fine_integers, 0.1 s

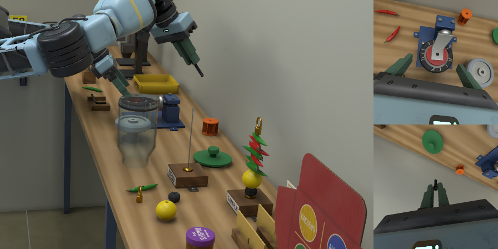R 667 -267 266, 58 0 -82, -49 80 -34, 12. L 555 12 101, 63 -9 -77, -14 -99 0, 110. Base. Camera 189 -1761 643, 29 90 -33, 96 -28 8
66650,-26678,26554,-7963,24163,-2518,1198,55524,1175,10116,29025,-1961,10438,11000,0,0,0

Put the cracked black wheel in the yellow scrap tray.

66642,-26674,26552,-7961,24165,-2515,926,56019,1106,9516,29024,-1963,10440,11000,-9,5,1
